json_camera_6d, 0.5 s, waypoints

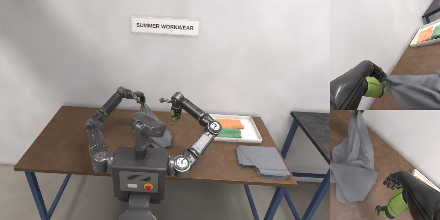R 57 77 1703, -5 95 30, 3 -30 95, 59, tips 15 10 124, 21 84 125, 4 84 125, -12 85 121, -28 87 109. L -172 -47 1834, 21 70 68, -63 63 -45, 0, tips 18 -50 120, 20 -61 126, 3 -52 123, -12 -52 121, -28 -54 110. Base. Camera 1154, 5 -85 -52
{"right": {"position": [0.057, 0.077, 1.703], "rotation": [-0.998, -0.060, 0.007, 0.025, -0.302, 0.953], "gripper": 0.059, "thumb": [0.015, 0.010, 0.124], "index": [0.021, 0.084, 0.125], "middle": [0.004, 0.084, 0.125], "ring": [-0.012, 0.085, 0.121], "little": [-0.028, 0.087, 0.109]}, "left": {"position": [-0.172, -0.047, 1.834], "rotation": [0.748, 0.334, -0.573, -0.629, 0.633, -0.452], "gripper": 0.000, "thumb": [0.018, -0.050, 0.120], "index": [0.020, -0.061, 0.126], "middle": [0.003, -0.052, 0.123], "ring": [-0.012, -0.052, 0.121], "little": [-0.028, -0.054, 0.110]}, "base": [0.000, 0.000, 0.000]}

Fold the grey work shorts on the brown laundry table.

{"right": {"position": [0.056, 0.077, 1.703], "rotation": [-0.998, -0.060, 0.008, 0.025, -0.301, 0.953], "gripper": 0.060, "thumb": [0.015, 0.010, 0.124], "index": [0.021, 0.084, 0.125], "middle": [0.004, 0.084, 0.125], "ring": [-0.012, 0.084, 0.121], "little": [-0.028, 0.087, 0.109]}, "left": {"position": [-0.193, -0.114, 1.784], "rotation": [0.825, 0.311, -0.473, -0.517, 0.754, -0.405], "gripper": 0.000, "thumb": [0.020, -0.076, 0.103], "index": [0.019, -0.034, 0.114], "middle": [0.004, -0.046, 0.121], "ring": [-0.012, -0.051, 0.121], "little": [-0.027, -0.053, 0.110]}, "base": [0.000, 0.000, 0.000]}
